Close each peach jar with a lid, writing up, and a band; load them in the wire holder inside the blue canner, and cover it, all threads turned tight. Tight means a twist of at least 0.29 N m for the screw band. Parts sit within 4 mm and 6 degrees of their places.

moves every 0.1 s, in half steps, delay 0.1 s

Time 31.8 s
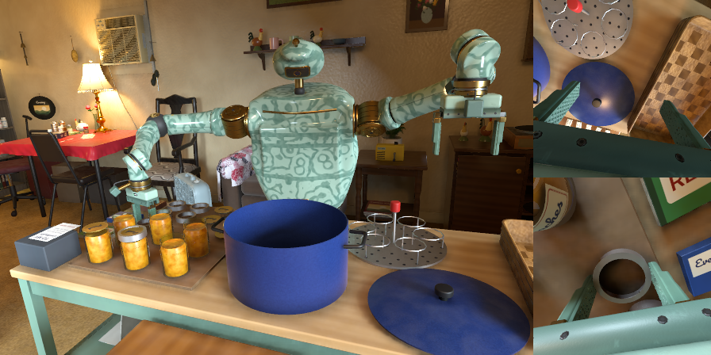C516 R395623540500600500419500559070e394548610 L612552457500600500597500477110e642519519

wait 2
R500476500500498500500
R500448500500496500500
R500416496499490498500
R498396488501484497500
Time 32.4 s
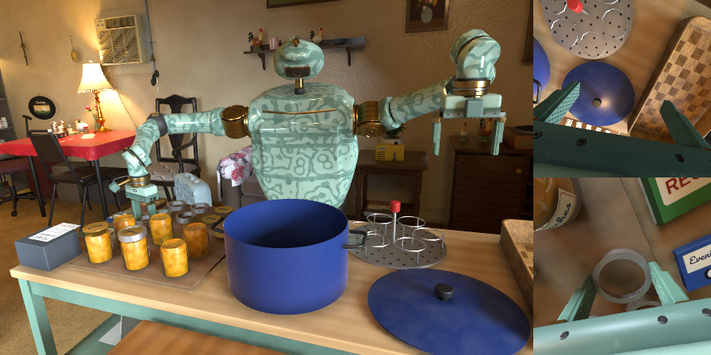C516 R395618540500600499418500557070e394547611 L612552457500600500597500477110e642519519

R492390467502480499500
R485402444502480499500
R479436416500480500500e492512409
R473470395500478500500
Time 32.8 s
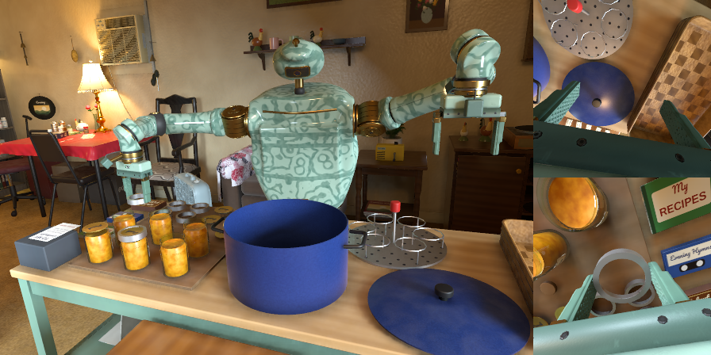C516 R393596533500600500411500546070e393547606 L612552457500600500597500477110e642519519

R469490383500478500500
R469500379500478500500
R470502381499480503500
R472502385499480503500
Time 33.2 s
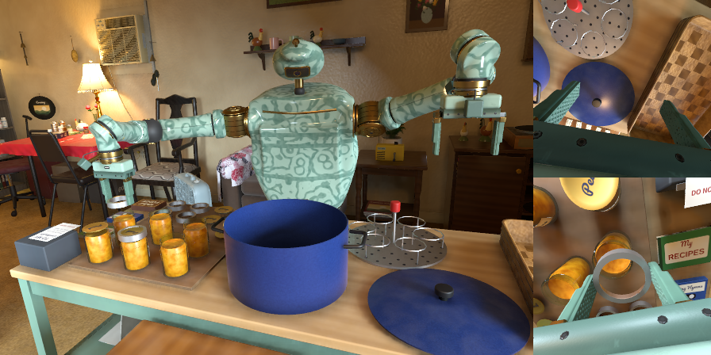C516 R387592510501600501405501532070e395550580 L612552457500600500597500477110e642519519

R476504402499482503500
R481504422499486503500
R489506453499492503500
R493508477498494501500
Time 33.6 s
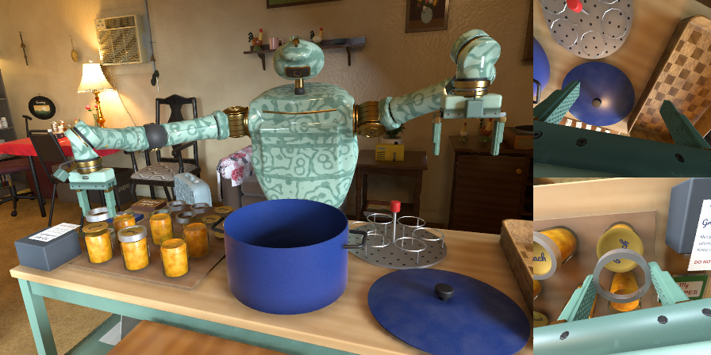C516 R382592488501600501402501519070e405551556 L612552457500600500597500477110e642519519

R496512491
R499514498
hold
hold
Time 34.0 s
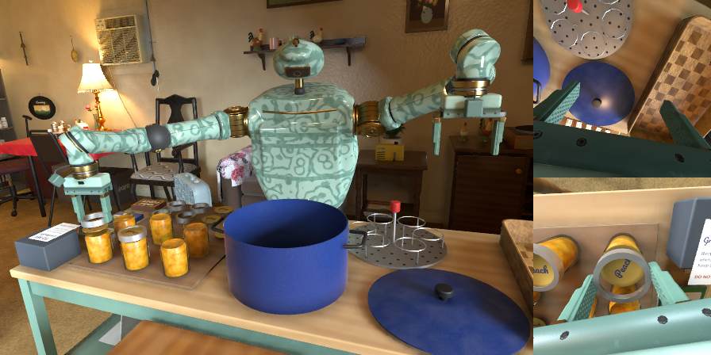C516 R381594485501600500401501517070e408551551 L612552457500600500597500477110e642519519

R498498501
hold
hold
R500498500491500504500
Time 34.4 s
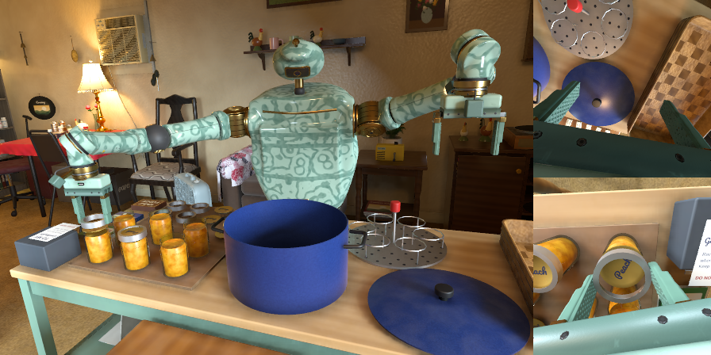C516 R381595485501600500401501517070e408551551 L612552457500600500597500477110e642519519

R498498501481502505500
R497502503478502504500
R498504501484500502500
R501506497492500501500
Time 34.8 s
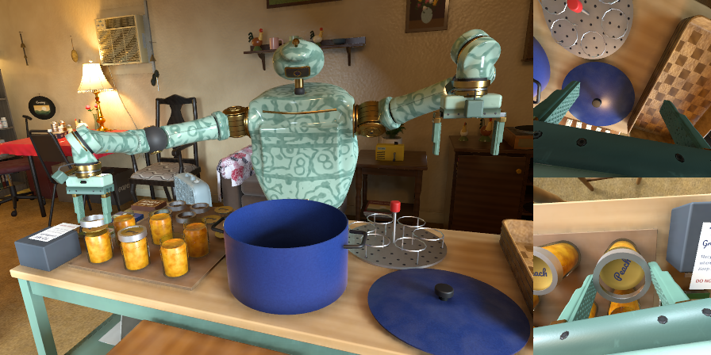C516 R380595485498599489402500518070e403554559 L612552457500600500597500477110e642519519

R501508497
R499506498
R499506496
R499506498506498498500
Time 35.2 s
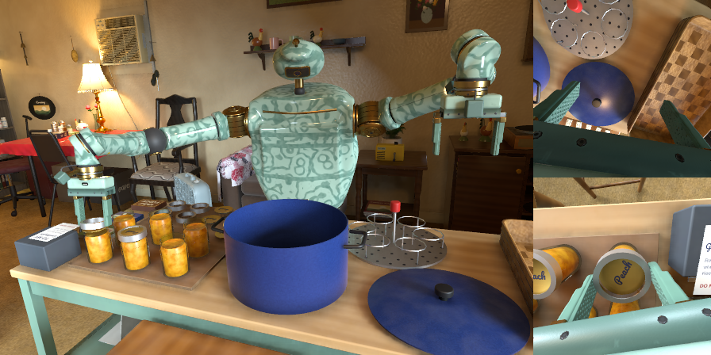C516 R380597484497599486402500518070e402555561 L612552457500600500597500477110e642519519

R502506499512500498500
R502506499518500497500
R501506502520500497500
R501502502515500499500
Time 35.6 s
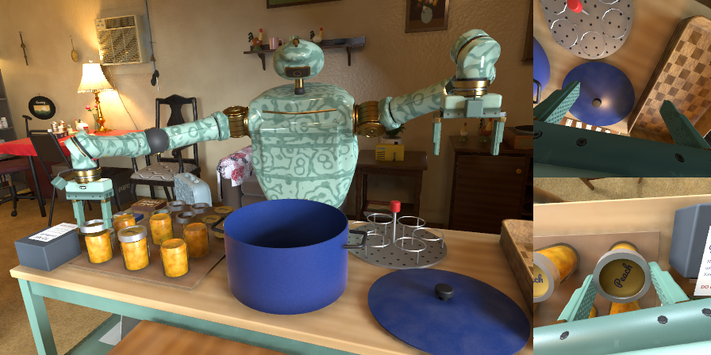C516 R380598484499600494402500517070e406554555 L612552457500600500597500477110e642519519

R501500502
hold
hold
R501504504
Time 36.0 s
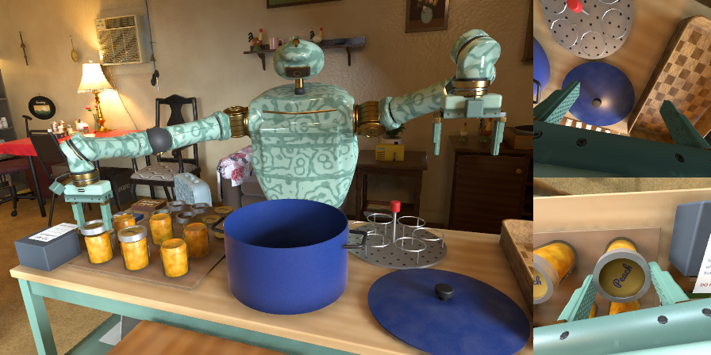C516 R380599484500600500402500517070e409553550 L612552457500600500597500477110e642519519

R501510504500504500500
R499510503502526499500
R499510503501554497500
R498510501501582497500e500494500
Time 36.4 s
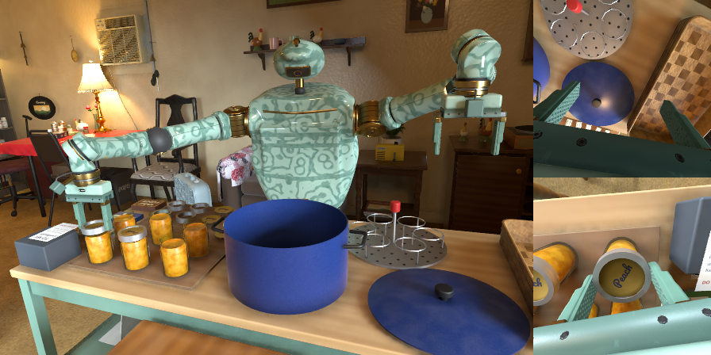C516 R381599484499600499403499524070e409553551 L612552457500600500597500477110e642519519

R498510501501604497500e500492500
R498510501502616499500e502494499
R498510501502618499500e501496504
R498510501500618500500
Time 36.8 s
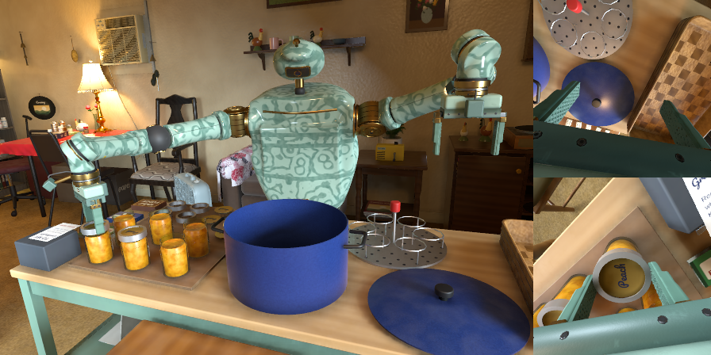C516 R381599484499600500442500581070e409552551 L612552457500600500597500477110e642519519

R499510503500618500500
R499510503500618500500
R498510501499618498500
R498510501499618498500
